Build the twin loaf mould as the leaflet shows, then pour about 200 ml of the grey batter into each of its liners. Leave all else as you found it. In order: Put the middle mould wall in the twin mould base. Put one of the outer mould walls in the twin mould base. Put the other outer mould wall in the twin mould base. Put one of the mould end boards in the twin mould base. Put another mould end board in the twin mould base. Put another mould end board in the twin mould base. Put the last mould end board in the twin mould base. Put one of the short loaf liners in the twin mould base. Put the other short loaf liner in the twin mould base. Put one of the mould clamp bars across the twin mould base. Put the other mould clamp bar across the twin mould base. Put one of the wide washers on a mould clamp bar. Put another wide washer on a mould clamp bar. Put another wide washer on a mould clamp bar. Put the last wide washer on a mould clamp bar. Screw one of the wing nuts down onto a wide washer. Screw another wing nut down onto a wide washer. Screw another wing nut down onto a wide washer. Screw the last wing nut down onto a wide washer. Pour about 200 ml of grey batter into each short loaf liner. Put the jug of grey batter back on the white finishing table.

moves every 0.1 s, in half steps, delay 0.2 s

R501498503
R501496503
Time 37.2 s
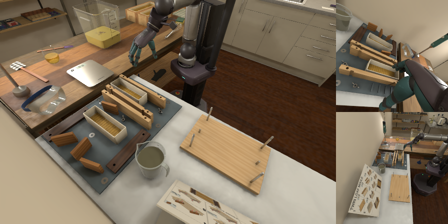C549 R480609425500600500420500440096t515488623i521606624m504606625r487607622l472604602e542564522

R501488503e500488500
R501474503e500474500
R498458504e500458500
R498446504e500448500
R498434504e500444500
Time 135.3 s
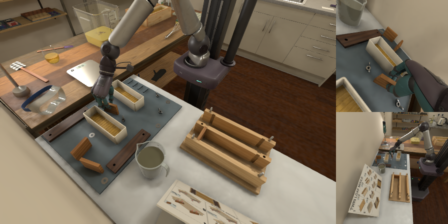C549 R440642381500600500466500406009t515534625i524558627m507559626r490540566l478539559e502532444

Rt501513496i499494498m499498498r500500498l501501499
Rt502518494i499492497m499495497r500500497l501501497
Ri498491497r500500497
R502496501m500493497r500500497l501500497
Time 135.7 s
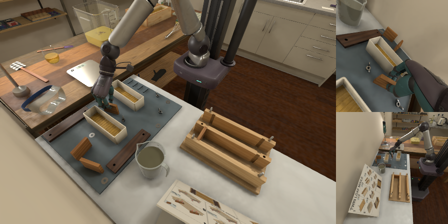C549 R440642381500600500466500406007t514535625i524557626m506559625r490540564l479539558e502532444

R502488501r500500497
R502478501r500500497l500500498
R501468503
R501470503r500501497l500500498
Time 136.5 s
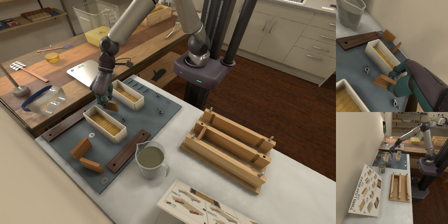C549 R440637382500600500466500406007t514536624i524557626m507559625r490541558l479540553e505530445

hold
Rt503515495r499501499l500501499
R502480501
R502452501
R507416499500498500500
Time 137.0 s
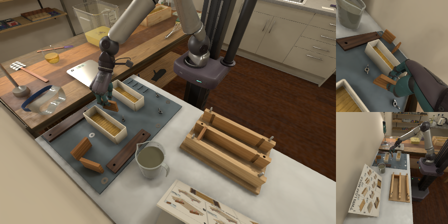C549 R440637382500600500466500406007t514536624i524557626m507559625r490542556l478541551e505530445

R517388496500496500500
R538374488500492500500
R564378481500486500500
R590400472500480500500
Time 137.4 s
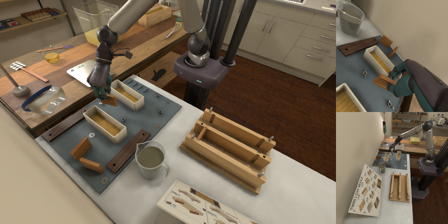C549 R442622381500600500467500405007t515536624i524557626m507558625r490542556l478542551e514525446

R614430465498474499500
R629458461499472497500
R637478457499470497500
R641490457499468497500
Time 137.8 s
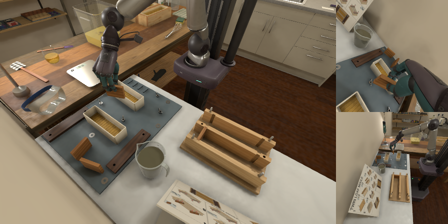C549 R458609375500600499479499402007t515536624i524557626m507558625r490542556l478542551e526521449

R642496455498468499500
R644498456498468499500
R643500458498468499500
R643500458498468499500
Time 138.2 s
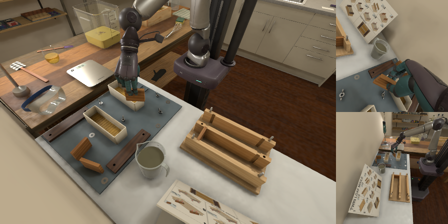C549 R477608369501600499494499400007t515536624i524557626m507558625r490542556l478542551e532519451

R642498455499468497500
R642498455501468498500
R642498455501468498500
R641500457498466499500
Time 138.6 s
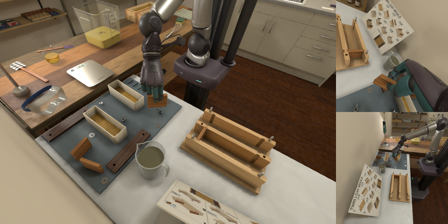C549 R502608361501600499513499401007t515536624i524557626m507558625r490542556l478542551e539518454

R641498457498466499500
R641498457498468499500
R641498457499468497500
R644498456499468497500
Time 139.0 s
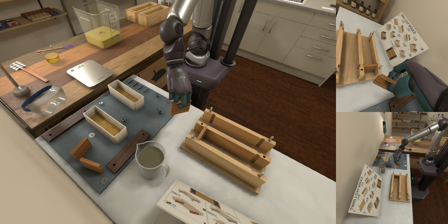C549 R524608354502600499531498405007t515536624i524557626m507558625r490542556l478542551e540517453

R642498455499468497500
R642498455498468499500
R641498457498468499500
R643498458496468498500
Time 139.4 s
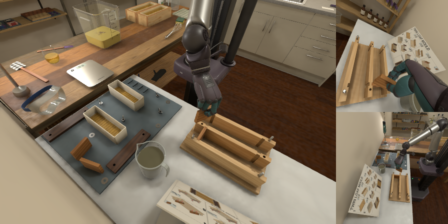C549 R544608347503600499545498411007t515536624i524557626m507558625r490542556l478542551e539518450

R641498457497468497500
R641498457497468497500
R641498457498468499500
R641500457498468499500e516524420
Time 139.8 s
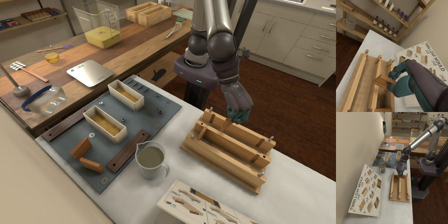C549 R569608339504600499561497421007t515536624i524557626m507558625r490542556l478542551e537520439

R639504458498468499500
R624518463498472499500
R598540472498478499500
R566558482498486499500
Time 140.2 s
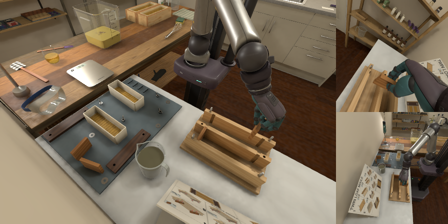C549 R588609332504600499573496431007t515536624i524557626m507558625r490542556l478542551e539523429

R536566491
R518556499
R508536501
R503516503
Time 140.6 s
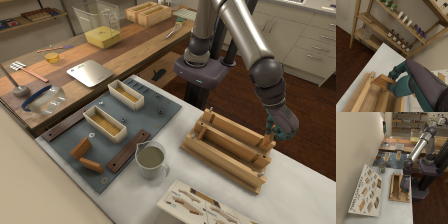C549 R599618329504600499578496437007t515536624i524557626m507558625r490542556l478542551e541529417

hold
hold
Rt503514495m499492496r500501500
hold
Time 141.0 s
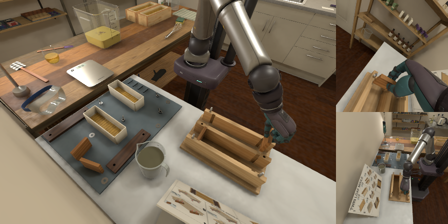C549 R599621329504600499578496438007t515536624i524557626m507558625r490542556l478542551e541530416

hold
hold
R498498504
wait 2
R499500502503494499500
R497504501505490498500
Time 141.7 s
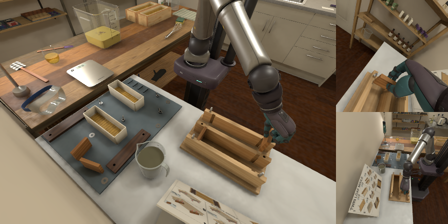C549 R599621329504600499578496437007t515535624i524557626m506558625r490543556l478542551e541530416

R497506501
R497508501
R499508502
R500510504
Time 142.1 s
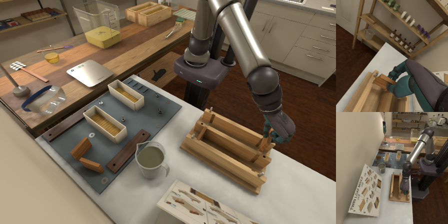C549 R599622329505600501580496440007t515535624i524557626m506558625r490543556l478542551e539531414

R501510503t501515495m500494497
R500510504
hold
hold
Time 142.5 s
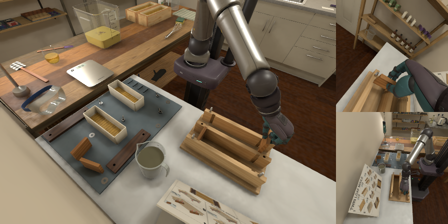C549 R599623329505600501581497441007t515535624i524557626m507558625r490543556l478542551e539532413

R499500502
hold
hold
R499516502
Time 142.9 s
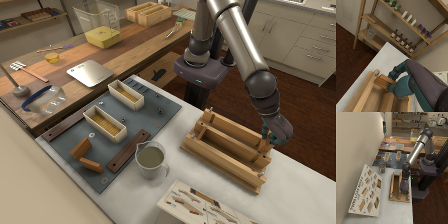C549 R599624329505600501581497441007t514535624i524557626m507558625r490543556l478542551e539532413

R499534502
R498550504
R498556504
R500554504
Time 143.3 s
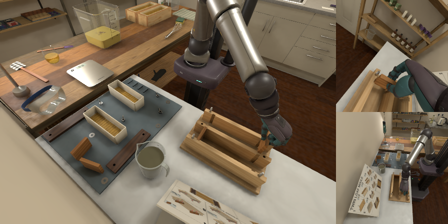C549 R599626329505600501581497441007t514535624i524557626m507558625r490543556l478542551e539533412

R500552504
R500540504
R499530502
R499516502
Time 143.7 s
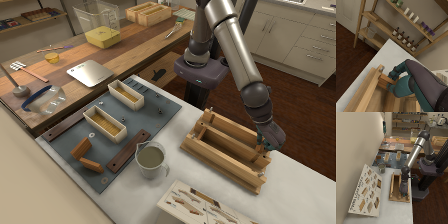C549 R599635329505600501581497441007t514535624i524557626m507558625r490543556l478542551e537536408

hold
hold
hold
Rt502511497i499493498m499495498
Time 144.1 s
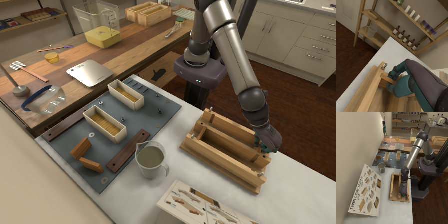C549 R599639329505600501581497441007t515535624i524557626m506558625r490543556l478542551e537538406

Rt501504499i500498499m500498499
Rt500499500i500501500m500501500
R498500504t500497500i499503500m500503500
Rt500495500i500505500m500505500
Rt500494500i500508499m500507500r500498503l500499504
Rt500497500i500505500m500503501r500497504l500499503
Ri500502500r500498506l501498506
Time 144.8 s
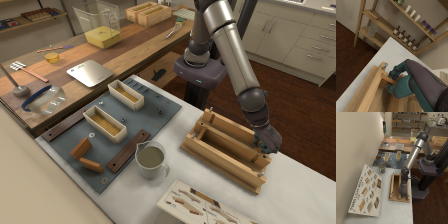C549 R599639329505600501581497441016t515531625i524561626m507562625r490543556l478541551e537538405

Rm500499500l501500503
Rl500500503
Rr500500502l500500502
Rr500500502
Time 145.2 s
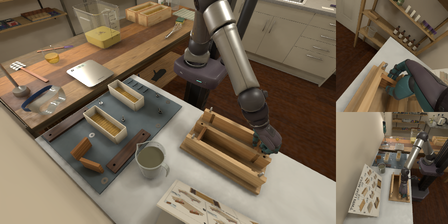C549 R599639329505600501581497441021t514529625i524565626m507564626r490540562l478540557e537538405

Rr500500502
Rr500500502l501500501
hold
R499492502t501498500i500502500m500502500l501499501
R498466504
R493432501t500499500
R472402499499506502500
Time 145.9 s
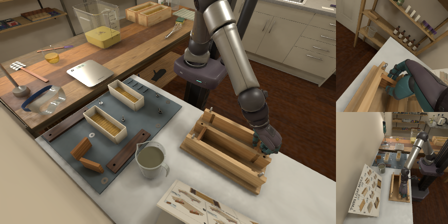C549 R599639329505600501581497441022t515528625i524566626m507565625r490540566l479539560e537537406

R445388497498512504500
R409406495498520506500
R380434491500528506500
R361464490499532508500
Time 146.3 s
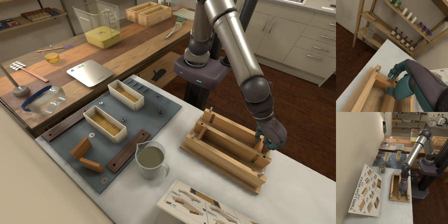C549 R596627328504600501579497439024t515527625i524567626m507566625r490540566l479539560e537532412

R352484486499534508500
R348492486499534508500
R346498485499536508500
R345498487499536508500
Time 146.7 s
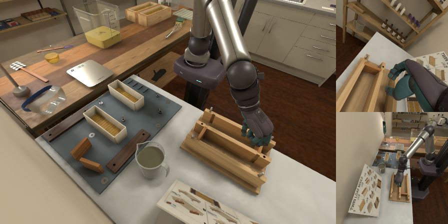C549 R576619326501600499569499427024t515527625i524567626m507566625r490540566l479539560e535528421

R345498487498536510500e491496511
R346498485498536510500e491498507
R346498485498536510500e489502500
R346498485498536510500e484506496
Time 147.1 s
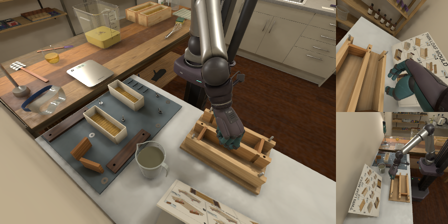C549 R548619323496600499551501414024t515527625i524567626m507566625r490540566l479539560e532526425

R345498487499536508500e482508490
R345498487499534508500e482512486
R346498485498536510500
R346498485498536510500
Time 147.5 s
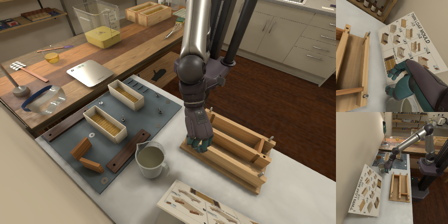C549 R524619321491600500534503406024t515527625i524567626m507566625r490540566l479539560e529528424

R346498485496536509500
R346498485496534509500
R346498485498534510500
R346498485498536510500
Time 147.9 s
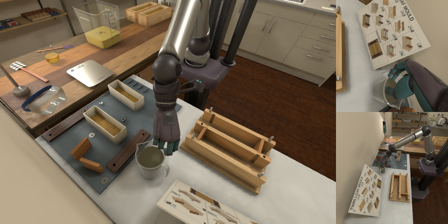C549 R500619318486599501515503401024t515527625i524567626m507566625r490540566l479539560e526531420

R346498485498536510500
R346498485498536510500
R346500485498536510500
R346502485498534510500
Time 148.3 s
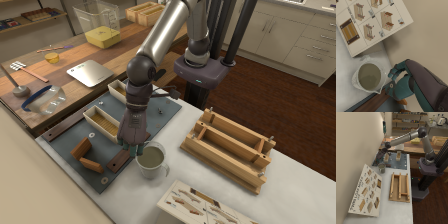C549 R479619315483598503498503400024t515527625i524567626m507566625r490540566l479539560e522535415

R349508487496534509500
R368534488497530507500
R395560493498524506500
R431578495498516504500
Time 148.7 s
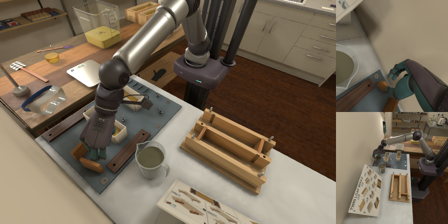C549 R452620312479597506477501403024t515527625i524567626m507566625r490540566l479539560e514546406

R462578497
R482556501
R495532502499502502500
hold
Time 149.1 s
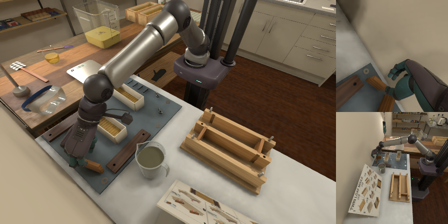C549 R440631311478597508468500405024t515527625i524567626m507566625r490540566l479539560e510554401

hold
hold
hold
R499512502
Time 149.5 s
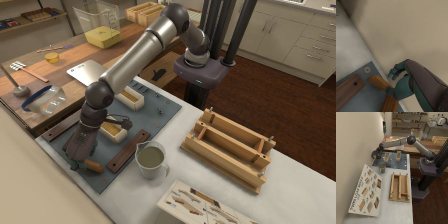C549 R440634311477597508468500405024t515527625i524567626m507566625r490540566l479539560e510555400

R499528502
R498544504
R498550504
R500538504
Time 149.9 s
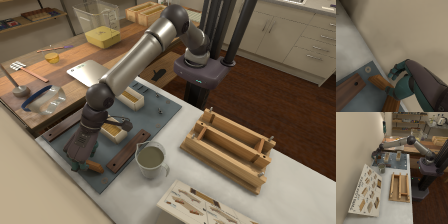C549 R440637311477597508468500405024t515527625i524567626m507566625r490540566l479539560e509556400

R501522503
hold
hold
hold
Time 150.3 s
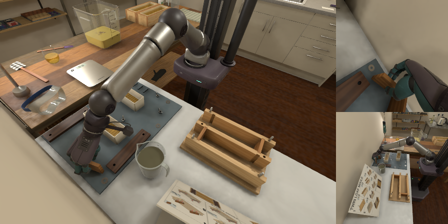C549 R440642311477597508468500405024t515527625i524567626m507566625r490540566l479539560e509558399

hold
Rt500506500i500493500m500495500
hold
Rt500506500i500493499m500495500
Rt500505500i500493499m500495500
